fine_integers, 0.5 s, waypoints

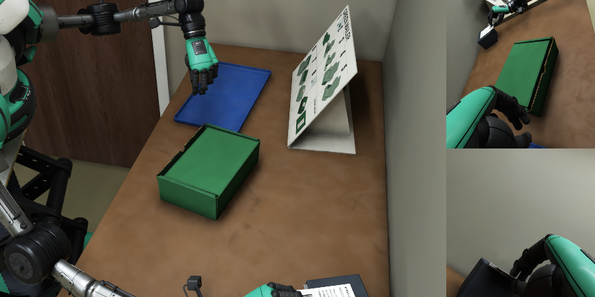R 695 -513 862, 90 6 -43, 43 2 90, 0, tips 15 38 124, 23 51 125, 6 51 126, -9 40 59, -21 39 54. L 543 134 944, -3 10 -99, -25 96 11, 9, tips 15 -35 124, 24 -59 125, 6 -59 126, -10 -40 66, -22 -39 59. Base. Camera 502 -998 1656, 8 77 -64, 99 -10 0
69534,-51263,86201,14936,15825,10029,0,1478,3776,12381,2346,5138,12464,609,5128,12563,-939,3962,5929,-2098,3909,5366,54272,13354,94375,4009,-30944,-1624,921,1514,-3492,12400,2391,-5922,12495,619,-5905,12551,-995,-3991,6628,-2158,-3896,5949,0,0,0

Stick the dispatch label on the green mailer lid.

69009,-51302,89756,14950,15830,10026,0,1504,4342,12195,2245,4917,12408,570,4669,12354,-1041,4065,5848,-2100,4011,5281,54257,13364,94392,4009,-30951,-1627,959,1526,-3489,12398,2344,-5907,12471,648,-5906,12470,-1014,-4007,6623,-2126,-3891,6011,-11,-21,0
